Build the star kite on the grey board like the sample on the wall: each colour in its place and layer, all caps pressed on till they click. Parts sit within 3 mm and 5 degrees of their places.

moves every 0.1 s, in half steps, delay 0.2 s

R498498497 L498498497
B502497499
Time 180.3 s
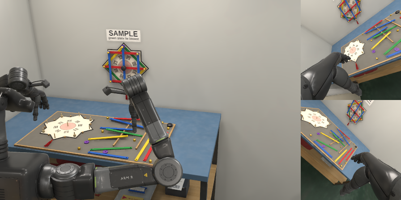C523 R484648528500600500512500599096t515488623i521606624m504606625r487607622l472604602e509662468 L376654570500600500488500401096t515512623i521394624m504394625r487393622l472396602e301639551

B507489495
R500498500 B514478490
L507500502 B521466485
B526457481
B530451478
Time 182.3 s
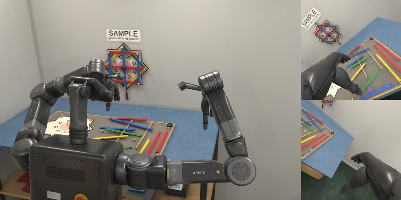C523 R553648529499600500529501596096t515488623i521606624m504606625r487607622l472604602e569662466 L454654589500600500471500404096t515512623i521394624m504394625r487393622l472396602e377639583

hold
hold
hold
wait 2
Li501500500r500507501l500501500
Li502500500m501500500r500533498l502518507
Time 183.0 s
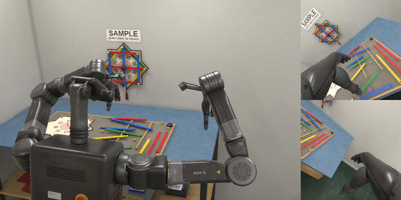C523 R553648529499600500529501596096t515488623i521606624m504606625r487607622l472604602e569662466 L454654589500600500471500404096t515512623i521394624m504394625r487393622l472396602e378639583

Lm502500500r502561474l505549500
Li502500500r502555453l507562474
Lr504531452l505544455
Lr502507473l503515461
Ll501500480
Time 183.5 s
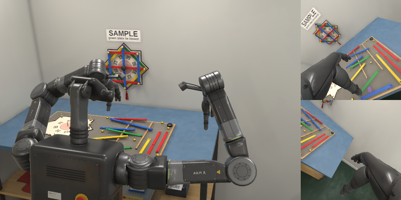C523 R553648529499600500529501596096t515488623i521606624m504606625r487607622l472604602e569662466 L454654589500600500471500404096t515512623i524395624m506394625r490459579l478461581e378639583

Lr500500495
L497502502t500495501i500508501m500505500r500499496l501500496
L500512510t500490501i500514501m500511500l500500498e493494498
L501528522501500502500t500489501i500514500m500512500e484488495
L503544535500498503500t500487500i500511500m500512500e481484494
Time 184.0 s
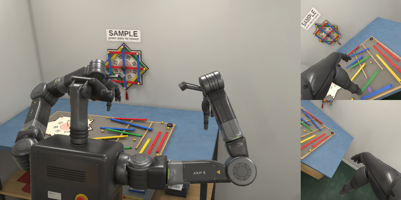C523 R553648529499600500529501596096t515488623i521606624m504606625r487607622l472604602e569662466 L454655590500600500471500404091t515507624i524403626m506399625r490460567l479461560e377639583

L508558544500498503500t500488500i500512500m500512500e482490493
L509570556500498503500t500487500i500513500m500512500e491506502
L511576562500498503500t500487500i500512500m500512500
L510580565501498502500t500488500i500512500m500512500
L510580565502498503500t500490500i500512500m500512500
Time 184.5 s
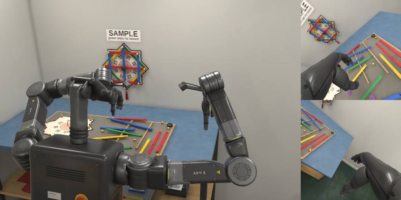C523 R553649529499600500529501596096t515488623i521606624m504606625r487607622l472604602e569662466 L457670602496600499473498404052t515488624i524423625m506418625r490460567l479461560e374640583

L511580562502498503500t500491500i500505500m500512500
L511580562501498504500t500491500i500505500m500505500
L509578560501496504500t500495500i500503500m500505500
L507572554t500497500m500503500
L506564542501498502500m500501500r500500499
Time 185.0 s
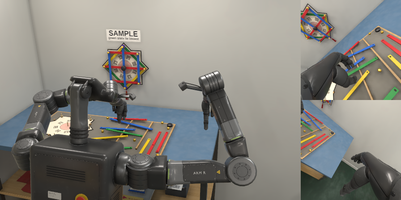C523 R553648529499600500529501596096t515488623i521606624m504606625r487607622l472604602e569662466 L460691619492600499475497403025t515474624i524434626m506432625r490460567l479461560e378651586

L503552528t500494499i499503499m500503499r500500498l500500499
L501536512t500499500i500501500m501500500r500500499l501500500
L500520503t500496499i500502499m500503499
L499508498t500501500i500499500m501500500r500500501l500500501
hold
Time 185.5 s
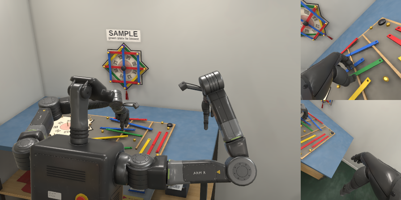C523 R553648529499600500529501596096t515488623i521606624m504606625r487607622l472604602e569662466 L461703625491600499476497403019t515470624i524437625m506435625r490460565l479461559e380658588

L497498500i500498501m500499501
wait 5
L496496498
hold
L496496498
hold
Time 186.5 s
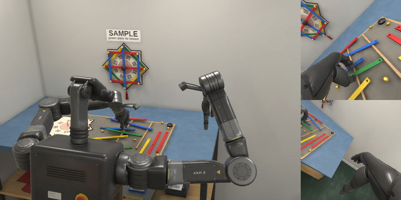C523 R553648529499600500529501596096t515488623i521606624m504606625r487607622l472604602e569662466 L461704625492600500476498403021t515471624i524436626m506435626r490460566l479461560e380659588

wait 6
L494506499
L492514499
L492520499
L496520498
L498516497
L498512497
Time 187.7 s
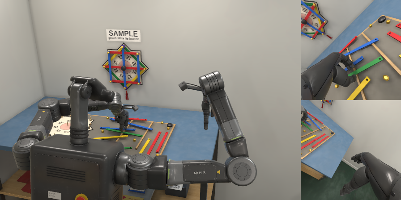C523 R553648529499600500529501596096t515488623i521606624m504606625r487607622l472604602e569662466 L460706625492600500476498403021t515471624i524436626m506435626r490460566l479461560e379660588

hold
hold
hold
Lt500496501i500506500m500506500
hold
Lt500495500i500506500m500506500
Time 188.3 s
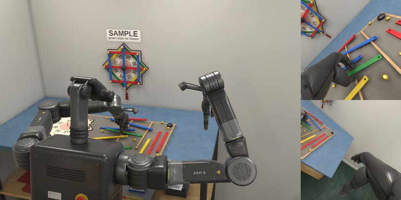C523 R553648529499600500529501596096t515488623i521606624m504606625r487607622l472604602e569662466 L460709625492600500476498403021t515471624i524436626m506435626r490460566l479461560e379662588

Lt500494500i500506500m500506500
Lt500494500i500506500m500506500
Lt500497499i500502499m500502499
Lt501492497i499503498m500503498r500500498l500500499
Lt501491496m500503497r500500497l501500497
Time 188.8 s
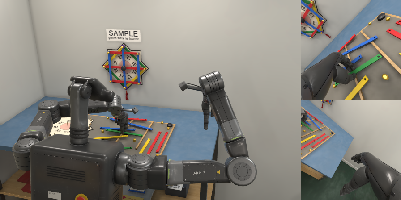C523 R553648529499600500529501596096t515488623i521606624m504606625r487607622l472604602e569662466 L460709625492600500476498403009t515467625i524443626m506443627r490460566l479461560e379662588

Lt501490497i499505498m500505498
L499498498t501492498r500500497l501500497
L499498498r500500497l500500498
L499498498t500494499i499504500l500500498
L497490500t501493498i499503499m499504498r499500497l500500498
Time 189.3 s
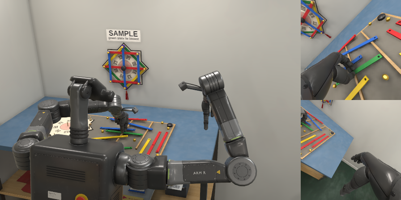C523 R553648529499600500529501596096t515488623i521606624m504606625r487607622l472604602e569662466 L460709625492600500476498403001t515461623i523446625m507445625r491460563l479461557e379661588

L497478500l500499498
L497468500i500502499r500500497l500499498
L498468497r500499498l500499498
L498478497r500499498l500499498
L499488498
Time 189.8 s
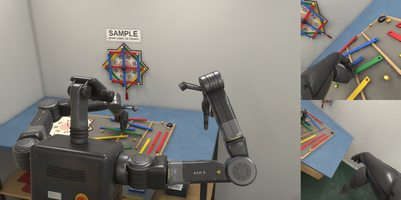C523 R553648529499600500529501596096t515488623i521606624m504606625r487607622l472604602e569662466 L460705625492600500476498403000t515460623i523448624m506445625r490460559l479460554e379660588

hold
Lr500499499l500499499
hold
hold
L496482501r500499499
L492468503500502500500e496482498
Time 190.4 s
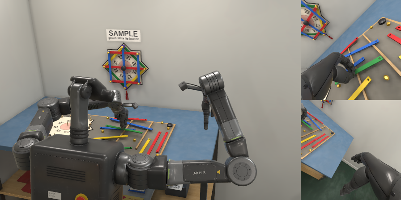C523 R553648529499600500529501596096t515488623i521606624m504606625r487607622l472604602e569662466 L460703625492600500476498403000t515460623i523448624m506445625r490458556l478458551e379659588

L477466512502508499500e478482497
L458480524502516499500e452492496
L432488540502524496500
L415496553501530494500
L403498561500534493500
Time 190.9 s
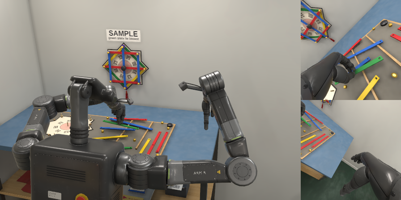C523 R553648529499600500529501596096t515488623i521606624m504606625r487607622l472604602e569662466 L452697630492600501466499406000t515460623i523448624m506445625r490457556l478458551e370656587

L397498563501536492500
L397498563502538493500
L397496563501538494500e440518479
L399496565501538494500e455514483
L399498565500538493500e471516487
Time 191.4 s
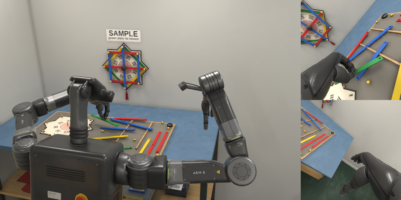C523 R553648529499600500529501596096t515488623i521606624m504606625r487607622l472604602e569662466 L430697644498600503441502419000t515460623i523448624m506445625r490457556l478458551e352662583

L402500562500536493500
L405498560500534493500
L421504548499530496500
L440508537500524497500
L464516522502514499500
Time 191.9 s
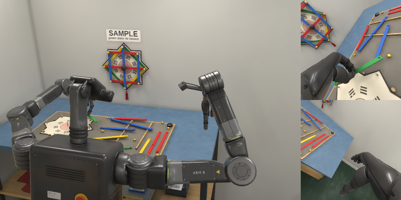C523 R553648529499600500529501596096t515488623i521606624m504606625r487607622l472604602e569662465 L406697661505600501420505441000t515460623i523449624m506445625r490457556l478458551e346666580

L482520509
L494514502501502502500
hold
hold
L499498498
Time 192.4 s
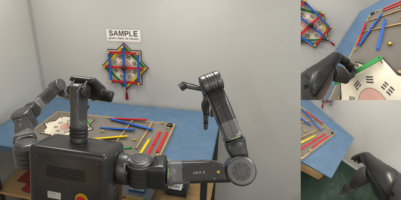C523 R553648529499600500529501596096t515488623i521606624m504606625r487607622l472604602e569662465 L399701665506600501415506448000t515460623i523449624m506445625r490457556l478458551e350668582

hold
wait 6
L499498498499502496500
L499498498501502492500
L499500498501504492500
L499498498503504490500
